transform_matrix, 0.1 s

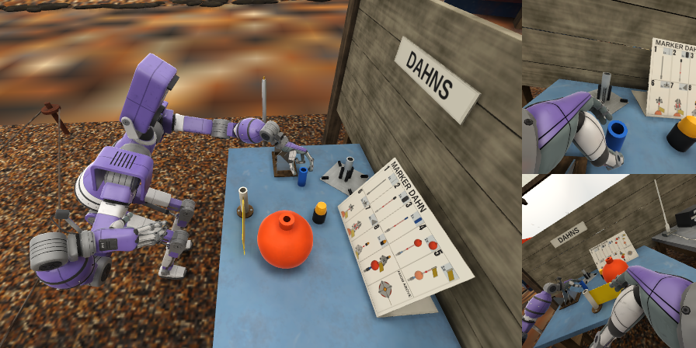R 263 -402 1045, 27 84 -47, 95 -31 0, 96, tips 15 -12 123, 21 106 124, 4 106 125, -13 107 122. L 776 -30 875, 19 -64 -74, -96 -29 0, 60, tips 15 -9 124, 24 -84 125, 7 -84 125, -10 -41 66. Base. Camera 603 -833 1658, -1 71 -71, 100 -1 -2
right matrix: 0.145 0.951 0.272 0.263 0.449 -0.309 0.838 -0.402 0.882 0.001 -0.472 1.045; gripper: 0.096; thumb: 0.015 -0.012 0.123; index: 0.021 0.106 0.124; middle: 0.004 0.106 0.125; ring: -0.013 0.107 0.122
left matrix: 0.214 -0.957 0.195 0.776 -0.712 -0.290 -0.640 -0.030 0.669 -0.002 -0.744 0.875; gripper: 0.060; thumb: 0.015 -0.009 0.124; index: 0.024 -0.084 0.125; middle: 0.007 -0.084 0.125; ring: -0.010 -0.041 0.066
base: 0.000 0.000 0.000

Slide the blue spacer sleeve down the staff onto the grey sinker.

left matrix: 0.215 -0.957 0.196 0.778 -0.712 -0.291 -0.639 -0.037 0.668 -0.002 -0.744 0.867; thumb: 0.015 -0.010 0.124; ring: -0.010 -0.041 0.065
